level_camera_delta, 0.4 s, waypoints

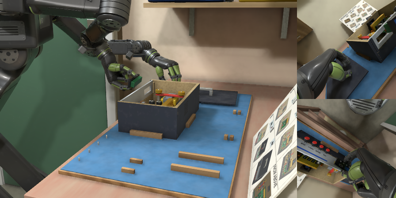R -59 276 1144, 91 24 -35, -19 97 15, 22, tips 16 27 124, 24 64 125, 6 64 125, -10 43 56, -22 41 51. L 89 328 1255, 30 91 -28, -67 41 61, 18, tips 15 -31 124, 24 -63 126, 6 -63 125, -10 -40 66, -22 -39 59. Base. Camera 390, 0 29 96, 100 1 0

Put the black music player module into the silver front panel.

R519533499493491499485t502520494i498490497m500491497r500500500l501500500 L500500500500500500500t500500500r500500500l500500500 B500500500
